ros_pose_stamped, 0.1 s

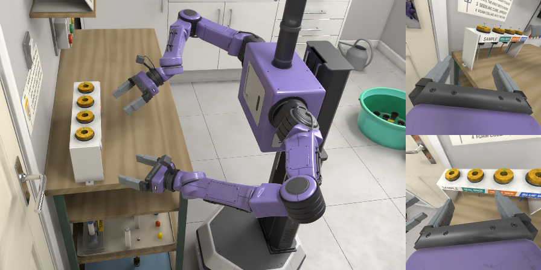R 575 -40 191, 82 32 -47, 36 -93 0, 94. L 555 203 108, 84 -53 -11, -53 -85 0, 94. Base. Camera 556 1084 961, -18 -76 -63, -98 17 8
right_pose: {position: {x: 0.5750, y: -0.0402, z: 0.1906}, orientation: {x: -0.843, y: -0.155, z: -0.507, w: 0.094}}
right_gripper: {position: 0.0940}
left_pose: {position: {x: 0.5548, y: 0.2026, z: 0.1079}, orientation: {x: 0.715, y: -0.207, z: 0.642, w: 0.184}}
left_gripper: {position: 0.0940}
base: {forward: 0.0000, left: 0.0000, turn_left: 0.000}

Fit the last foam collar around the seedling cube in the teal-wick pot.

finished: true
